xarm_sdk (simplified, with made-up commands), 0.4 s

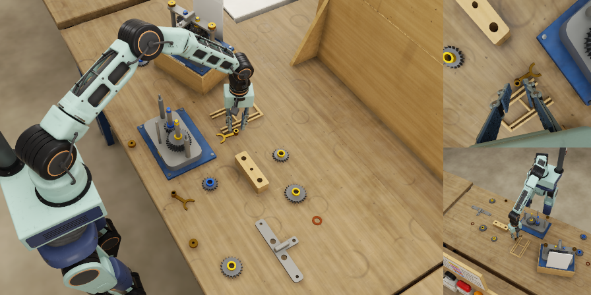R 628 78 55, -1 0 -100, -90 43 1, 33. Base. Camera 86 -751 1301, 29 50 -81, 87 -50 0
arm.set_servo_cartesian([627.6, 78.4, 54.9, 179.4, -0.2, -115.3])
arm.set_gripper_position(204)
base.move(0.0, 0.0, 0.0)

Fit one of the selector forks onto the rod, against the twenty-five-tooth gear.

arm.set_servo_cartesian([627.4, 78.3, 30.2, 179.5, -0.2, -115.2])
base.move(0.2, 0.0, 0.0)
